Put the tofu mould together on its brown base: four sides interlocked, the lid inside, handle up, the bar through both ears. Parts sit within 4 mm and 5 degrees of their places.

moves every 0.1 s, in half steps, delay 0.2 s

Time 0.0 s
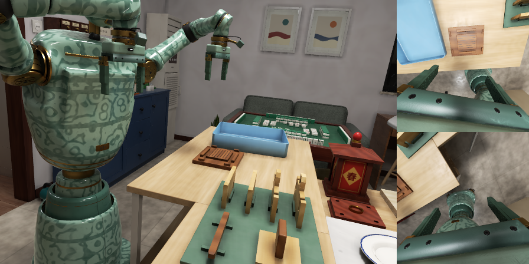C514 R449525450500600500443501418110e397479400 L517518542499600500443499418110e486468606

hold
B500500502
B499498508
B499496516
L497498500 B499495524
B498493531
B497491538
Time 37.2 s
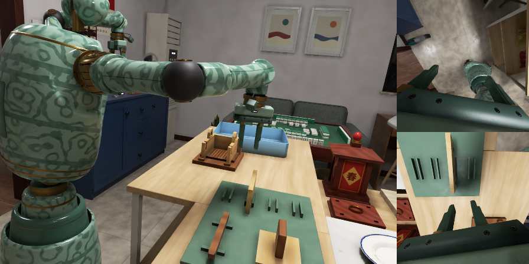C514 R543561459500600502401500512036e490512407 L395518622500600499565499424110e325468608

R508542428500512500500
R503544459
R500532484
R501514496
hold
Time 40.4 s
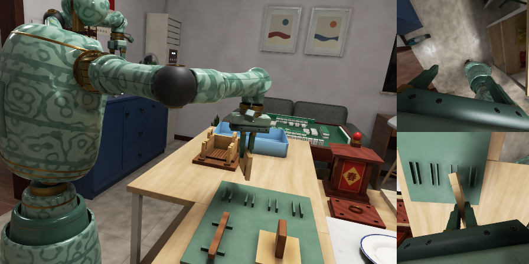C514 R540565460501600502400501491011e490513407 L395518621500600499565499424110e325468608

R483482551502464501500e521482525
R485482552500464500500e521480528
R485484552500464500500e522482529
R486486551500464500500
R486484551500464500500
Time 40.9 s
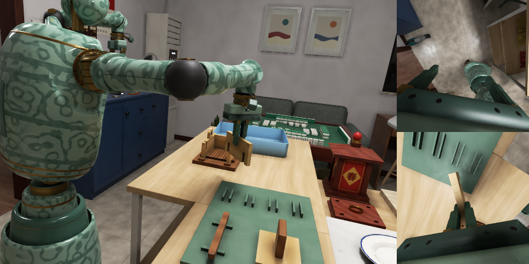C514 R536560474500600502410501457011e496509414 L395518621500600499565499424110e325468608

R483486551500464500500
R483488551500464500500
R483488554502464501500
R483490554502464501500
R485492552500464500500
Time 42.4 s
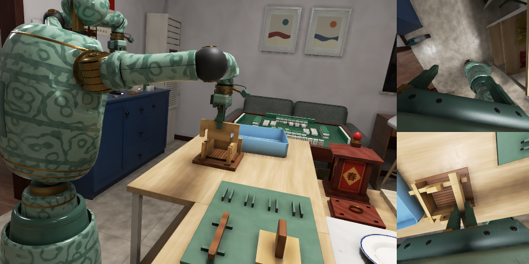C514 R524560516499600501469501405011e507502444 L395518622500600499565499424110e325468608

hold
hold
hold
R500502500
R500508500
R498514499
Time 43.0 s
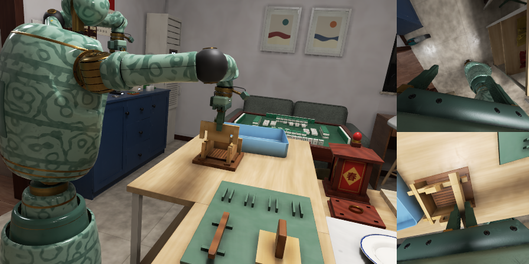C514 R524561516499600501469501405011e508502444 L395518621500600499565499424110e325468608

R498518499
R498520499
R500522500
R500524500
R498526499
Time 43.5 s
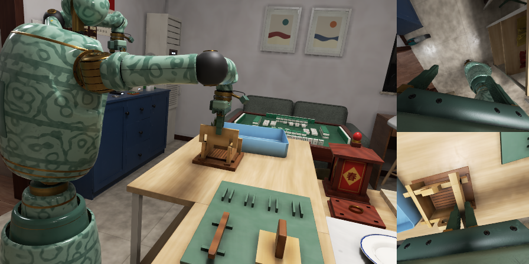C514 R524566516499600501469501405011e508505445 L395518621500600499565499424110e325468608

R498524499
R498524499
R500522500
R500522500
R498524499
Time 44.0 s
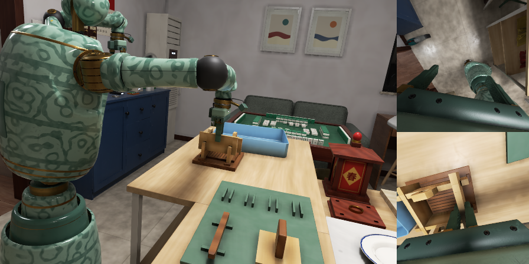C514 R524573516499600501469501405011e508508445 L395518621500600499565499424110e325468608

R498524499
R498524499
R500520500
R500510500
hold
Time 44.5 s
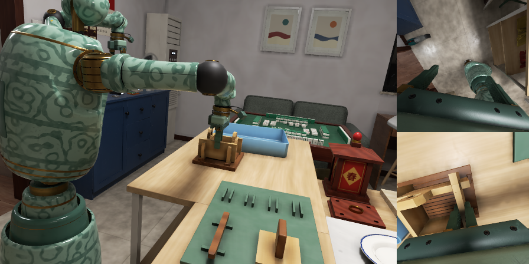C514 R524579516499600501469501405011e509510446 L395518621500600499565499424110e325468608

hold
R498498499500498500525
hold
hold
R501500498
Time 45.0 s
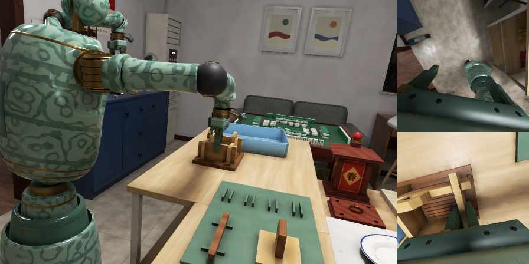C514 R524581516499600501470501405032e509511446 L395518621500600499565499424110e325468608

R501496498
R498472499500502500500
R501446493
R507436464500504500500
R511440434500508500500
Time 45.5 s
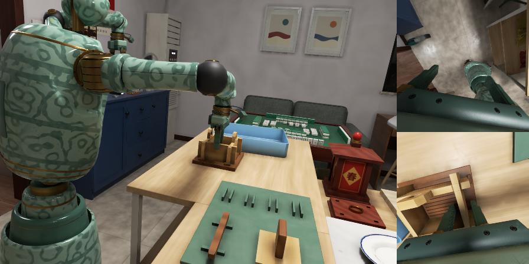C514 R524575515499600501469501405036e508509444 L395518622500600499565499424110e325468608

R515454414500518500500
R519468406500526500500
R519478406499532502500
R518482408499534502500
R519488409498536499500
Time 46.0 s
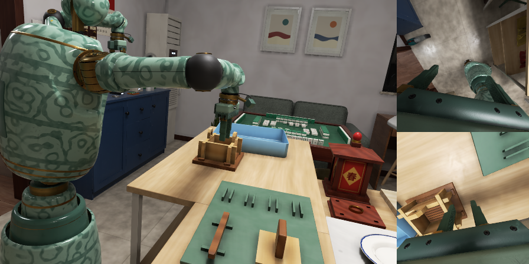C514 R528564495500600502454502411036e503506429 L395518621500600499565499424110e325468608

R519490409498536499500
R518492408499536502500
R519494409499536502500
R519496409498536499500
R518498408498536499500
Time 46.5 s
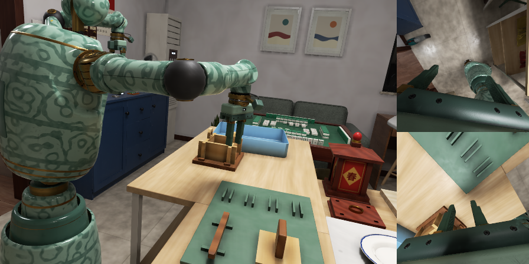C514 R533561470500600502427501431036e493510411 L395518621500600499565499424110e325468608

R518498408499536502500
R519500409499536502500
R518502410498536499500e468520476
R518502410498536499500e471522478
R518502410500536500500
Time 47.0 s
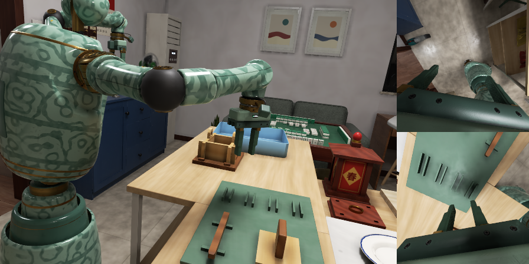C514 R539561443500600502407501463036e481516399 L395518621500600499565499424110e325468608

R519504409500536500500
R519506409498536499500
R518508410497536500500
R518508410497536500500
R519510409498534499500e497508500
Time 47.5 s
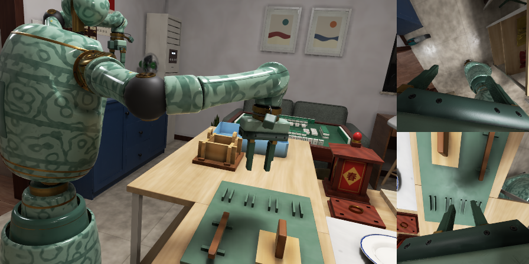C514 R544562420501600503400501494036e476519395 L395518621500600499565499424110e325468608

R520514407498532499500
R522518406498530499500
R520524407498520499500
R518528416498510499500
R514534443498504499500
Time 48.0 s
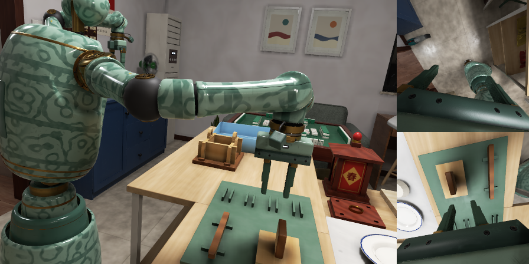C514 R549567395501600503403500524036e476520395 L395518621500600499565499424110e325468608

R508534472
R503520490498500499500
hold
hold
R500512500
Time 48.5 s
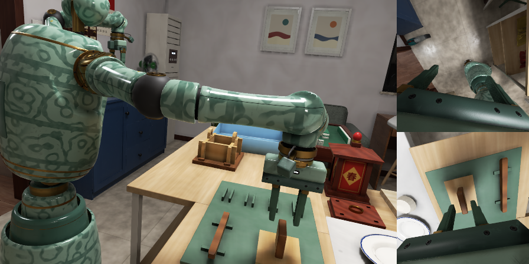C514 R551574384501600502404500527036e479518397 L395518621500600499565499424110e325468608

R500524500
R500532500
R500534500
R500530500
R500524500
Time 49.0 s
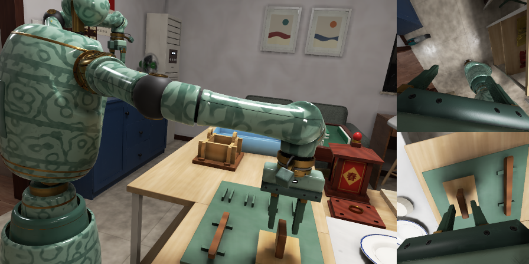C514 R552580384501600502404501527036e480519398 L395518621500600499565499424110e325468608

R500514500498500499500
hold
hold
R498498499500500500464
hold
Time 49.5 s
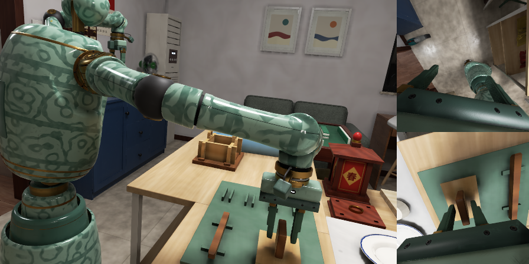C514 R552584385502600502404501528036e480519398 L395518621500600499565499424110e325468608

hold
hold
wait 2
R497484516e491512495
R494468535e482512487
R491460560
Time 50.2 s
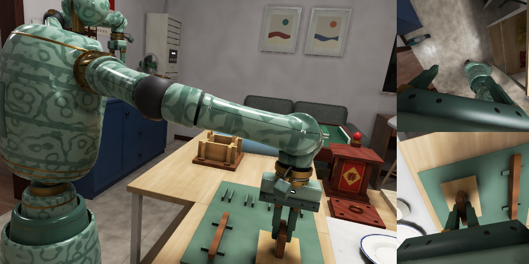C514 R552584384502600502404501528016e480519398 L395518621500600499565499424110e325468608

R486462582
R484464596
R482468600
R483468601e505500504
R485470602e509500508
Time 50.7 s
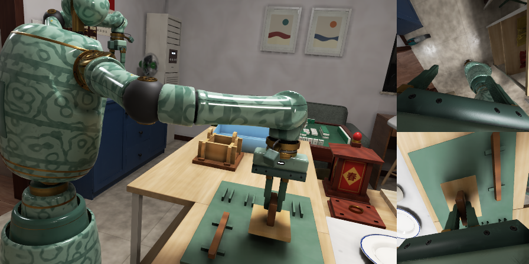C514 R549575402502600501404502527016e475521395 L395518621500600499565499424110e325468608

R485470602502502501500
R485472602
R483472604
R483472601
R483472601
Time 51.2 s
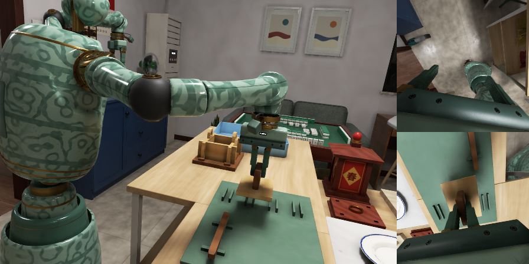C514 R544567430501600501404501528016e479519397 L395518621500600499565499424110e325468608

R485474602500502500500
R483474604
R482474602
R483476601
R483476601e540464555
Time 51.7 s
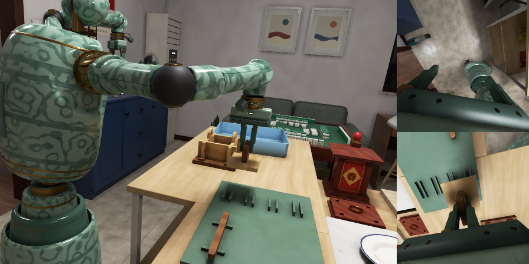C514 R539559460501600500404501529016e491511408 L395518621500600499565499424110e325468608

R483476601e536464559
R485476602501502498500e537468568
R485480602e533472572
R485478602e529472577
R483480601
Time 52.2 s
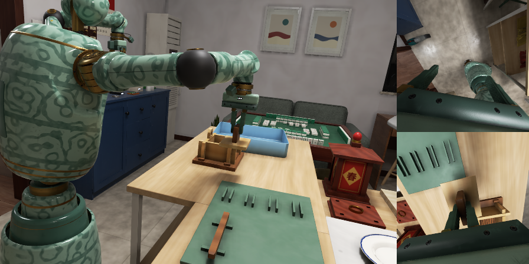C514 R535554485501600500405501530016e500503422 L395518621500600499565499424110e325468608

R485482602
R485484602
R484488599
R485496589
R488502576
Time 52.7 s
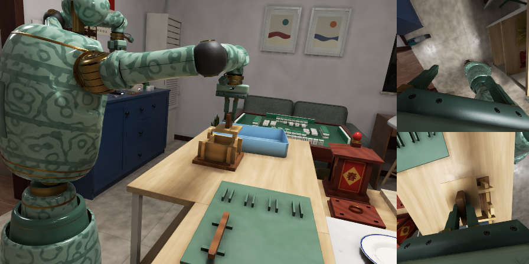C514 R531549514500600500405500530016e507497445 L395518622500600499565499424110e325468608

R493516549
R496524523
R499518507
hold
hold
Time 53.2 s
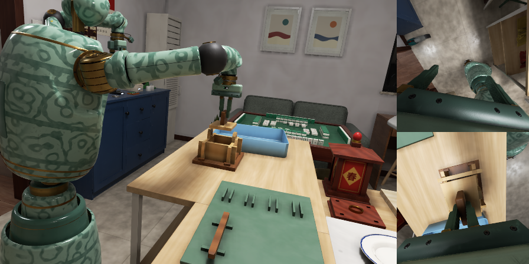C514 R528552531500600500405500530016e508498461 L395518622500600499565499424110e325468608

R498498499
R498500499500502500500
R498504499502502501500
R498506499
R498512499
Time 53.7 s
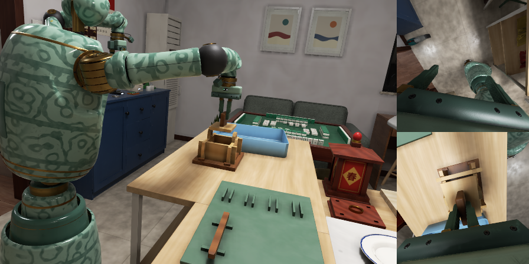C514 R528553531500600500405500531016e508498461 L395518622500600499565499424110e325468608

R498516499
R500520500
R500522500
R498526499
R500526497
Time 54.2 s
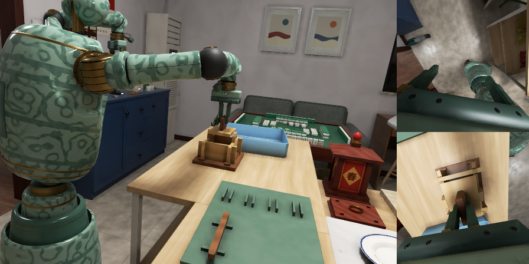C514 R528558531500600501405499531016e509502461 L395518622500600499565499424110e325468608

R500524497
R498524499
R500524500
R500526500
R500532500
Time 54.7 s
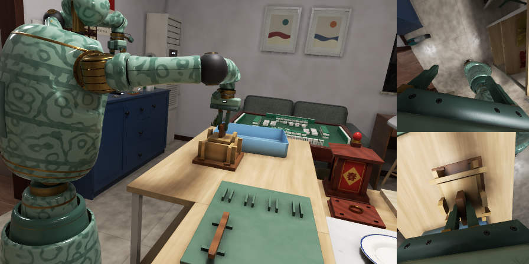C514 R528565531500600501405499531016e509505461 L395518622500600499565499424110e325468608

R498536499
R498538499
R498538499
R500530500
R498522499
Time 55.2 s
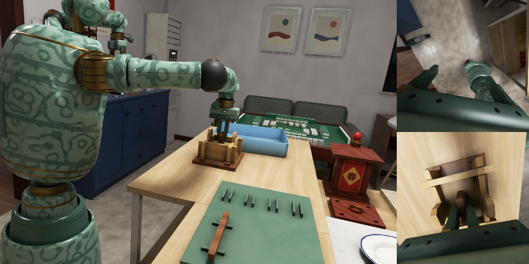C514 R528575531500600501405499531016e510510461 L395518622500600499565499424110e325468608

R498512499
hold
hold
R500498500500500500525
hold
